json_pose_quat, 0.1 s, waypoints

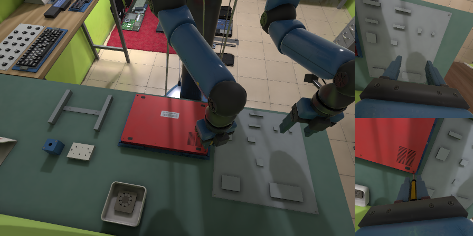R 543 84 102, 0 0 -100, -47 88 0, 18. L 473 337 136, 0 1 -100, 0 100 1, 63. Base. Camera 789 14 633, -51 -7 -86, -16 99 2
{"right": {"position": [0.543, 0.084, 0.102], "rotation": [0.002, 0.245, -0.970, 0.001], "gripper": 0.018}, "left": {"position": [0.473, 0.337, 0.136], "rotation": [0.002, 0.001, 1.000, 0.003], "gripper": 0.063}, "base": [0.000, 0.000, 0.000]}

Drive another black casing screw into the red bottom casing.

{"right": {"position": [0.543, 0.083, 0.103], "rotation": [0.001, 0.468, -0.884, 0.001], "gripper": 0.000}, "left": {"position": [0.473, 0.336, 0.135], "rotation": [-0.001, -0.004, 1.000, -0.001]}}
